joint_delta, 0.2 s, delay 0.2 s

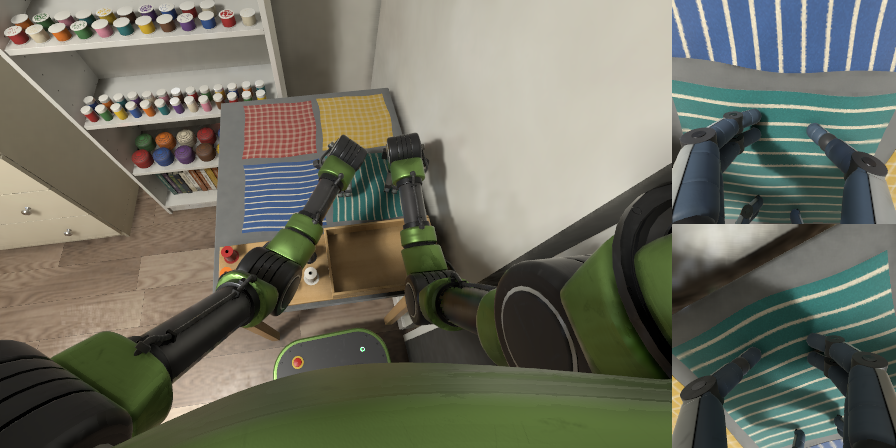R joints 5 11 93 -12 -65 -161, 594 -286 19, 0 0 -100, -93 38 0, 50, tips 0 -34 146, 12 33 147, -12 33 147. L joints -37 31 61 -22 -59 -143, 610 -131 19, 0 0 -100, 99 -11 0, 50, tips 0 34 146, 12 -33 147, -12 -33 147. Torso joints 603. Base. Camera 95 -13 808, 43 -8 -90, -18 -98 0

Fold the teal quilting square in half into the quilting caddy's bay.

R500501487499511503501t500500500i500500500m500500500 L501503483498512505501t500500500i500500500m500500501 B500500500
